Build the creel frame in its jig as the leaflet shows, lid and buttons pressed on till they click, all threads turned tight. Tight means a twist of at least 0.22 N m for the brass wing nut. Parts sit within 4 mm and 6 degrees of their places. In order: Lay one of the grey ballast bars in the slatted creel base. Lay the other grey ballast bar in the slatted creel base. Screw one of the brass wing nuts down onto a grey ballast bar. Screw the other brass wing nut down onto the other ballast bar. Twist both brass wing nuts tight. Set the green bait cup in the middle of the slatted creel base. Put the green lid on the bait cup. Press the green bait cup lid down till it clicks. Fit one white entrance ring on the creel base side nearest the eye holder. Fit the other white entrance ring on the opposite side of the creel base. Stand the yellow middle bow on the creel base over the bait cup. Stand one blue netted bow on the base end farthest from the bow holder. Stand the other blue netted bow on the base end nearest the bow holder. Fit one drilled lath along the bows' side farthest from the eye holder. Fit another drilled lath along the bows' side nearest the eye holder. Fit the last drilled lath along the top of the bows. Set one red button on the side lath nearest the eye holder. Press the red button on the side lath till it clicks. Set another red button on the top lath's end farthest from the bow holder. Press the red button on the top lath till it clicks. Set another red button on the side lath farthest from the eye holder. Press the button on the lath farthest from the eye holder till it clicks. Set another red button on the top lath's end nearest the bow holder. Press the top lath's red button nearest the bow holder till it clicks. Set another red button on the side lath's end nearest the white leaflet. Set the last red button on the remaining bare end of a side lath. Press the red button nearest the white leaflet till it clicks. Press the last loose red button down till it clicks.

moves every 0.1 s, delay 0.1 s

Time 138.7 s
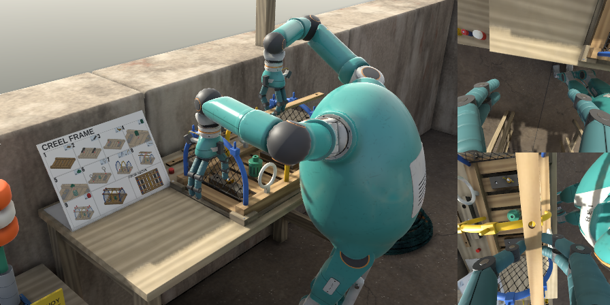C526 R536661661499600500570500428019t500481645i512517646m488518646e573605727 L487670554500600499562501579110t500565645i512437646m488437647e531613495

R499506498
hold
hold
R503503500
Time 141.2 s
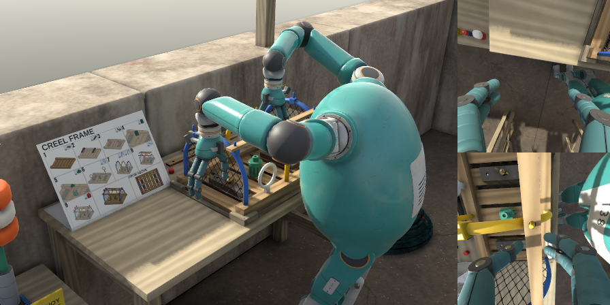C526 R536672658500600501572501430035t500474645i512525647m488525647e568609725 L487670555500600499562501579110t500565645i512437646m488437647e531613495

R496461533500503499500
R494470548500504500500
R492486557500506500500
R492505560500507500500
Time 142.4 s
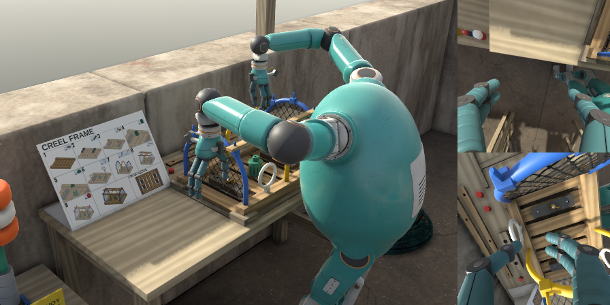C526 R528677722500600499549499413038t500472645i512527647m488527647e599620745 L487670555500600499562501579110t500565645i512437646m488437647e531613495

R492532555500508500500
R492532554500507501500e496514502
R493532554501507501500
R493533553501506501500
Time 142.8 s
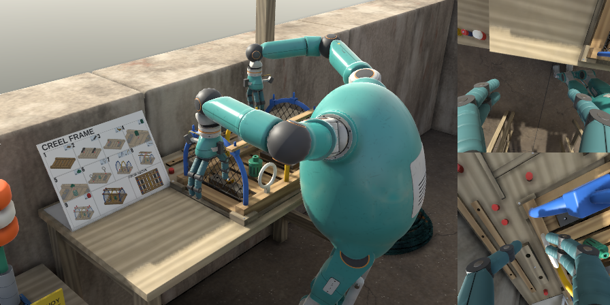C526 R525691746500600499539499408038t500472645i512527647m488527647e599627746 L487670555500600499562501579110t500565645i512437646m488437647e531613495

R493537551500506501500
R493540549500505501500
R493542543501504500500
R494540529
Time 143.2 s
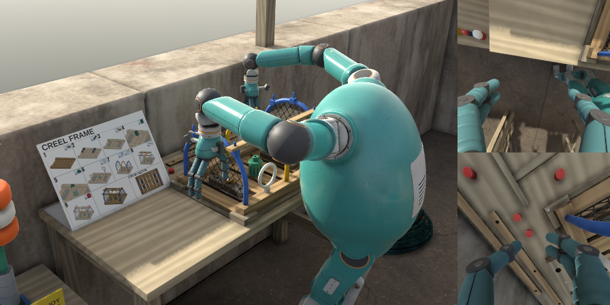C526 R522707769499600498530499405038t500472645i512527647m488527647e592637746 L487670555500600499562501579110t500565645i512437646m488437647e531613495

R496534515501501501500
R498519506
R499506501
hold
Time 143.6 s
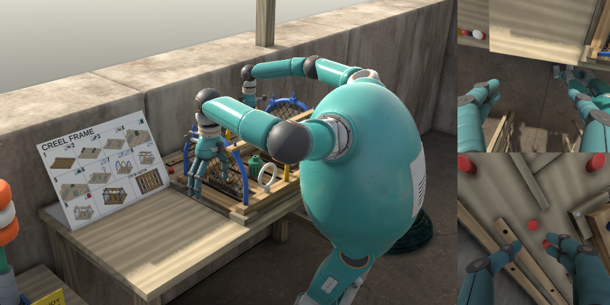C526 R521721778499600499528499404038t500472645i512527647m488527647e585647743 L487670555500600499562501579110t500565645i512437646m488437647e531613495

hold
hold
hold
B499498503
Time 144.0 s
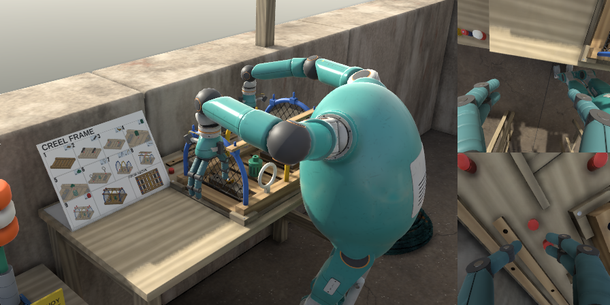C526 R521722778499600500528500404038t500472645i512527647m488527647e585647743 L487670555500600499562501579110t500565645i512437646m488437647e531613495

B496494514
B493487528
L502499500 B490480542
B487474554
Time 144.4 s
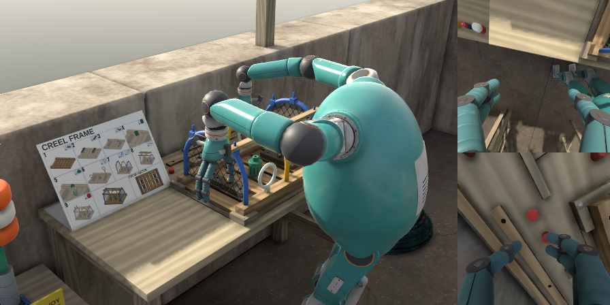C526 R514721776499600500534500406038t500472645i512527647m488527647e582647744 L494671550500600499557500582110t500565645i512437646m488437647e539613494

B485470563
B483467569
B483466571
B484467570
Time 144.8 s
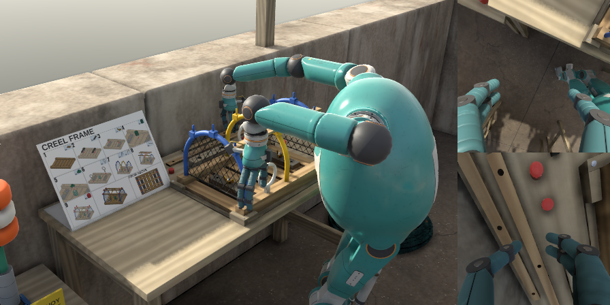C526 R496721766499600499551500414038t500472645i512527647m488527647e570647748 L520671541500600499540501592110t500565645i512437646m488437647e573613494

B485469566
B486472559
B488477549
B491483537
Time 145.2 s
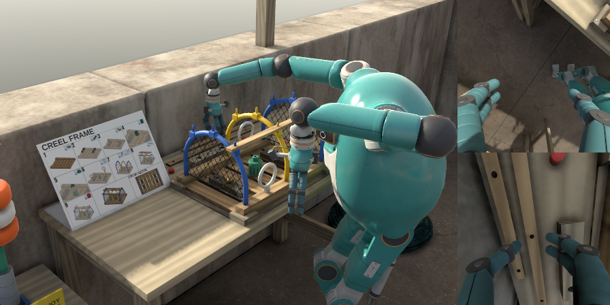C526 R481721753499600499567500426038t500472645i512527647m488527647e555647749 L548670537500600499521501598110t500565645i512437646m488437647e610613501

B495490522
hold
hold
hold
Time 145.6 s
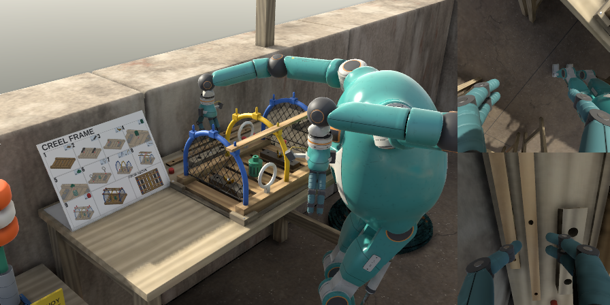C526 R476722748499600499571500430038t500472645i512527647m488527647e550647749 L555670537500600499516501599110t500565645i512437646m488437647e623613506

hold
hold
hold
hold
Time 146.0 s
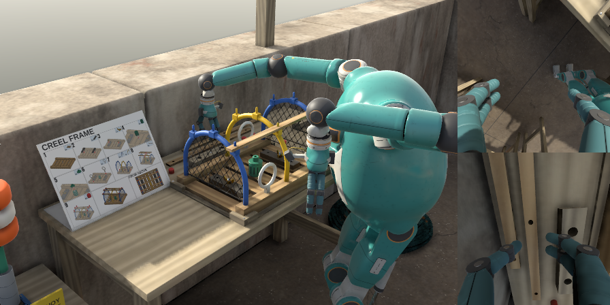C526 R476721748499600499571500430038t500472645i512527647m488527647e550647749 L555670536500600499516501599110t500565645i512437646m488437647e623613506

R499501499t500501500i500499500m500499500
R496509498t500503499i500497499m500498499
R494518496501499500500t500511497i500491498m500492498
R495521496t500503499i500497499m500497499
